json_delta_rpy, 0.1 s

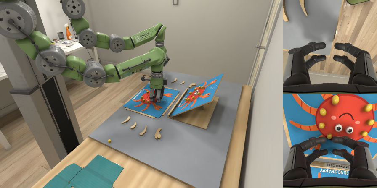R 528 66 35, -1 0 -100, 17 99 0, 12, tips 19 -15 130, 18 13 130, -18 14 130, -18 -14 130. L 515 457 73, 0 0 -100, -98 21 -1, 19, tips 18 17 131, 18 -17 131, -18 -17 130, -18 17 130. Base. Camera 606 -742 580, -17 83 -53, 98 16 -6

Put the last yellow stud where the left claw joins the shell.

{"right": {"position": {"x": -4.6, "y": -6.3, "z": 2.3}, "rotation": {"roll": 0.0, "pitch": -0.1, "yaw": -1.0}, "grip": 0.15}, "left": {"position": {"x": -0.5, "y": -0.1, "z": 0.3}}}
